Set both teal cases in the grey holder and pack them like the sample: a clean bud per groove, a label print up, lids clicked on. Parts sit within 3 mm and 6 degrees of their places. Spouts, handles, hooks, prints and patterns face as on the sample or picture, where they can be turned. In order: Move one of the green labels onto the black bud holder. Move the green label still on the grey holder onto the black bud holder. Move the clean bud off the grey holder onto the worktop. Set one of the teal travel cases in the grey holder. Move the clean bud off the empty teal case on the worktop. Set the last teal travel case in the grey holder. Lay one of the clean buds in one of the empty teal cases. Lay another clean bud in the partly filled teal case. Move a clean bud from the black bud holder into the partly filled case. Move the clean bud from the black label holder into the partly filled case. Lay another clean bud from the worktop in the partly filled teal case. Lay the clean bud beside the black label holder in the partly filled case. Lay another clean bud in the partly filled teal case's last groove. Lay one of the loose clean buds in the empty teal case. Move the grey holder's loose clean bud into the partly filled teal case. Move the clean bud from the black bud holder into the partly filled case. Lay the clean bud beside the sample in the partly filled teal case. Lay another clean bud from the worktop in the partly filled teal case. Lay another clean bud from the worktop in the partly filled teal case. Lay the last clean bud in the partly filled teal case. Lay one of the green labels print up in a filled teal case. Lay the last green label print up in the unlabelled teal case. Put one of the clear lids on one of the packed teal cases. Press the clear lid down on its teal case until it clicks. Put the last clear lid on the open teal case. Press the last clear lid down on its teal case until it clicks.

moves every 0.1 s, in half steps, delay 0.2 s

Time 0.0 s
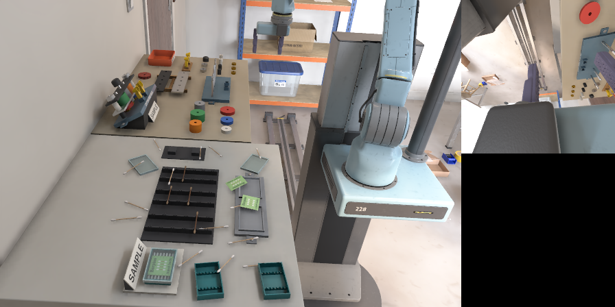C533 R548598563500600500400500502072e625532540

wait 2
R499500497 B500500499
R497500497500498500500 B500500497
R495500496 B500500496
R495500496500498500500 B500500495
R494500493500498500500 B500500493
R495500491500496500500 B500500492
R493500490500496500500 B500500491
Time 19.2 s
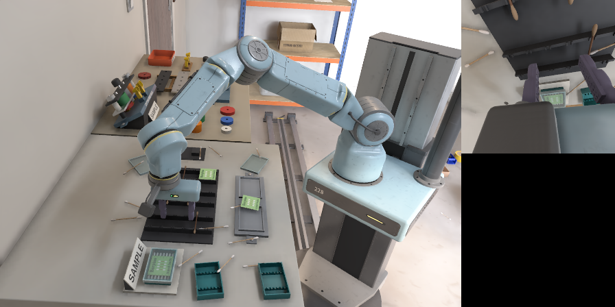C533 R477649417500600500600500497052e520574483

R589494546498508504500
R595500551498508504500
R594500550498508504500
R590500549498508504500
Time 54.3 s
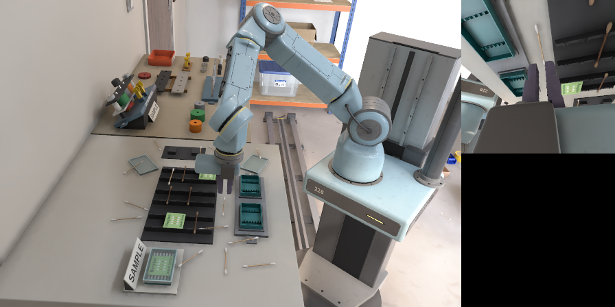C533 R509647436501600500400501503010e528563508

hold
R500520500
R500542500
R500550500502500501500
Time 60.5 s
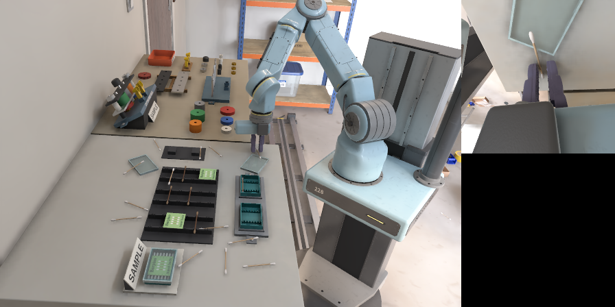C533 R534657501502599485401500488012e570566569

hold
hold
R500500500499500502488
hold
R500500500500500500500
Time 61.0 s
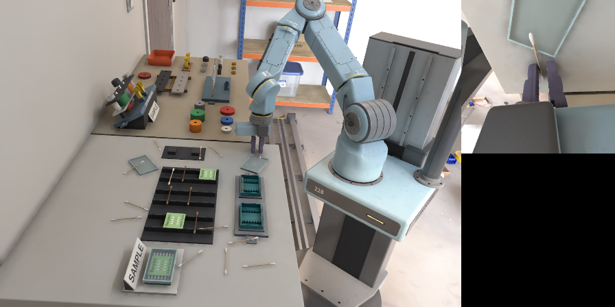C533 R534657501502599485401500488012e570566569

hold
R500492500
R500480500
R494470489502502501500
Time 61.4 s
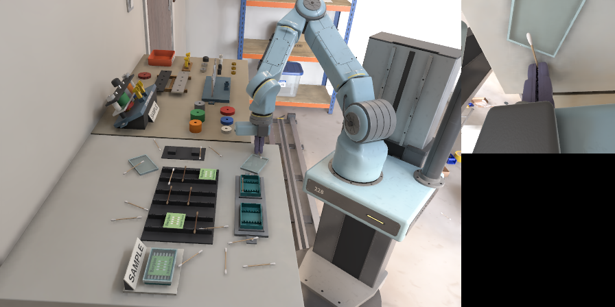C533 R534657501502599485401500488001e570566569

R486460468504504500500
R476462441507506499500
R469474418508508501500e427480433
R471486402508508501500
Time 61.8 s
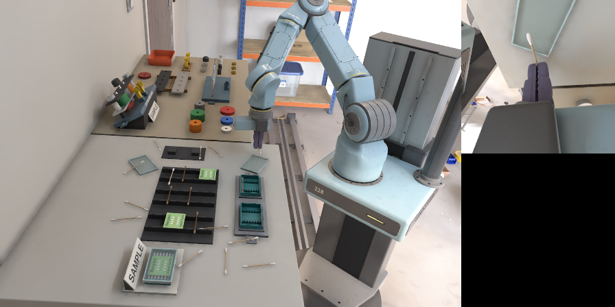C533 R532649494501599488400500491001e567560562

R482494398508506501500
R486498399508508501500
R480500402508508501500
R479504414506506501500
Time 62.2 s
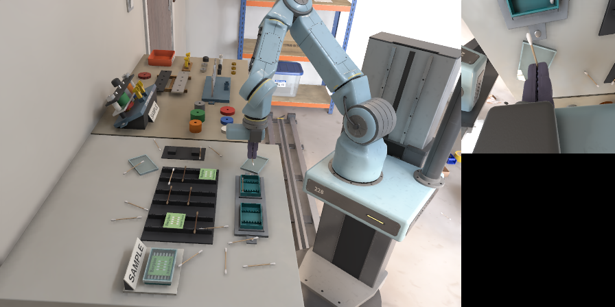C533 R526647472500600495400500497001e548557543

R483510429506504501500
R489516456504504500500
R494520480
R497518497
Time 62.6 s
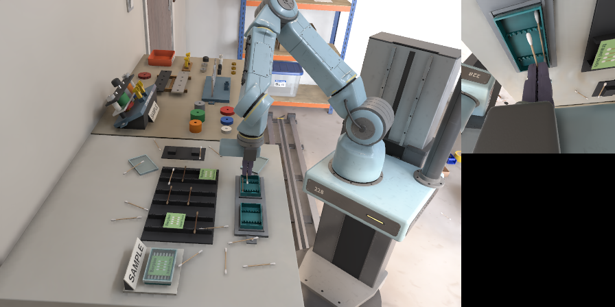C533 R523649457500600500400500501001e537558527

hold
hold
hold
R502500501500500500510
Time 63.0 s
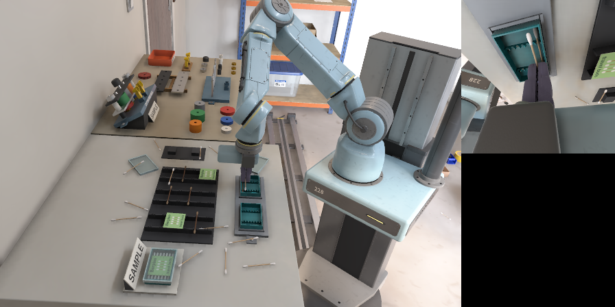C533 R522652456500600500400500501001e536559526

R500500500500500500506
hold
hold
R500494500
R500482500
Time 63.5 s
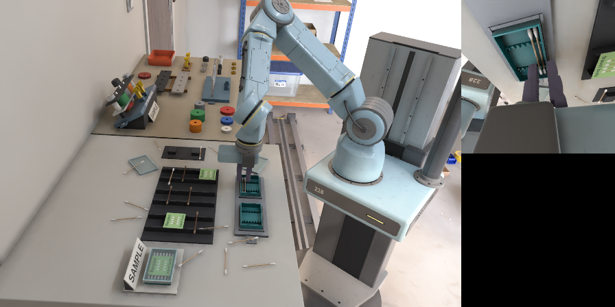C533 R522652456500600500400500501012e536559526

R488466501
R468454503502502501500
R442458507e505496502
R415468510503502499500e490510498
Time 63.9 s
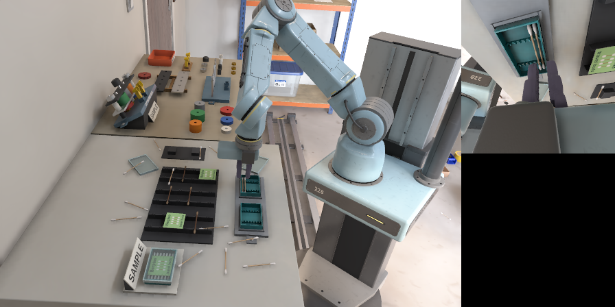C533 R520646457500600500400500501012e539556526

R397482511503502499500
R392492511
R393498509502502501500
R397500511504502502500
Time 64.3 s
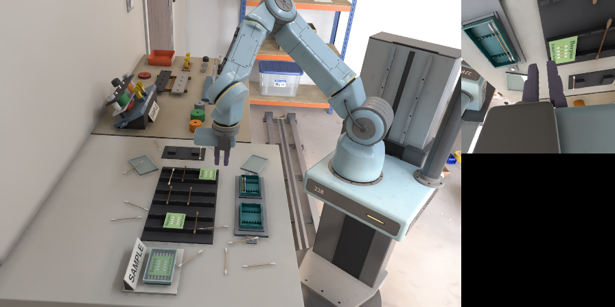C533 R501640459500600502400500503012e535560525

R408502510
R424500508502502501500
R443500505
R463500503502500501500
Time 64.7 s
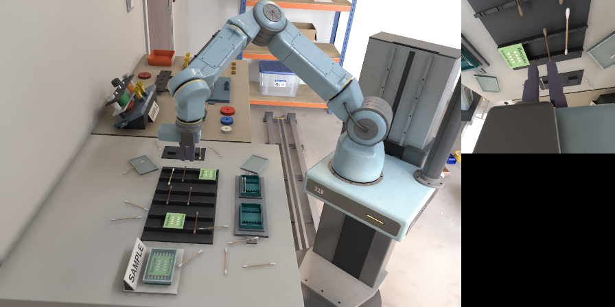C533 R480640462500600503400500504012e529565519

R479500502
R491502500
hold
hold
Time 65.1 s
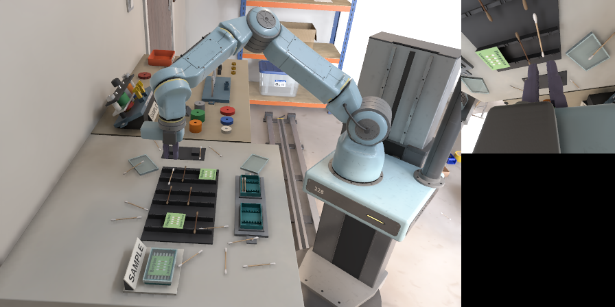C533 R473640462500600504400500504012e527567517

hold
R500522500
R499544502500502500500
R499554502
